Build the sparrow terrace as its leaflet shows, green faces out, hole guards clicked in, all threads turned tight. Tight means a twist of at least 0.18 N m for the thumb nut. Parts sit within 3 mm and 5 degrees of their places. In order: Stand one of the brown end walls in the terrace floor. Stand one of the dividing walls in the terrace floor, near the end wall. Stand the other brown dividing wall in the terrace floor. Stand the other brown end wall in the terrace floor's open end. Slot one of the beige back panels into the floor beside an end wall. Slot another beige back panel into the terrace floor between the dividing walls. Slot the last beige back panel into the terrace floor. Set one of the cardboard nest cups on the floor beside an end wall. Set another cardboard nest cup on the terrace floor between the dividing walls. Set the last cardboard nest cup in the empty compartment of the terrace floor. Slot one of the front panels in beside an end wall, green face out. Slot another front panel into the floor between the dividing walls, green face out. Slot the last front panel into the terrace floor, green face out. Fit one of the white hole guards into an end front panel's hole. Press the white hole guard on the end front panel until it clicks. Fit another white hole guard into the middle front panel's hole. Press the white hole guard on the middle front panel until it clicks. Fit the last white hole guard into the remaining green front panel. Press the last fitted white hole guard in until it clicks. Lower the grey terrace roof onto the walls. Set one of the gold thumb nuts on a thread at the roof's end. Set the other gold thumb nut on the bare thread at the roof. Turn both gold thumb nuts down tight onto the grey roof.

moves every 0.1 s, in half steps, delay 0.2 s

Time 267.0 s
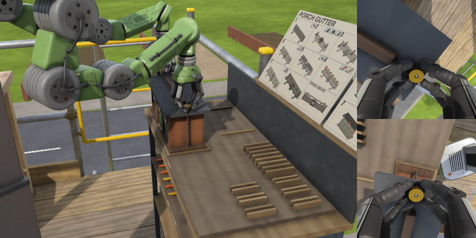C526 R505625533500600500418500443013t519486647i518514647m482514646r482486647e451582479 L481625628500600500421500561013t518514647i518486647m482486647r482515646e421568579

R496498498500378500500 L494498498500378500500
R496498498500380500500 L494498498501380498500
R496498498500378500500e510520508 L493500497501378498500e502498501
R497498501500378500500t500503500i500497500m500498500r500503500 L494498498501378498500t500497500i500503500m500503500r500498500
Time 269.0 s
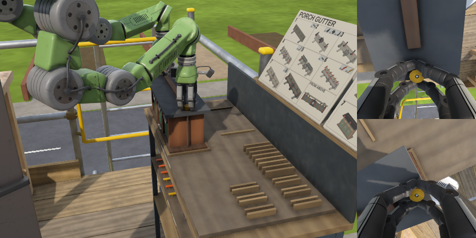C526 R505625533500600500468500405000t519496645i518505646m482505645r482497645e452586480 L482625628500600500400500501000t519503645i518495647m482498645r482506646e421568578

R496498498500622500500 L494498498500622500500
R496498498498622499500 L494496498500622500500
R498498499498622499500 L494496498500622500500
R498498499500620500500 L494498498500622500500
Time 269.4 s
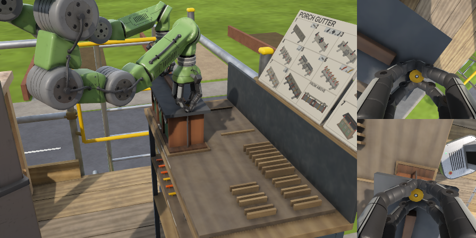C526 R504625533500600500403500476000t519497645i518505646m482505645r482497645e452588480 L482625628500600500448500585000t519503645i518495647m482498645r482506646e421567578

R498498499500622500500 L494498498500622500500
R498498499500622500500 L494496498500622500500
R496498498500622500500 L494496498500622500500
R496498498500622500500t499537469 L494496498500622500500
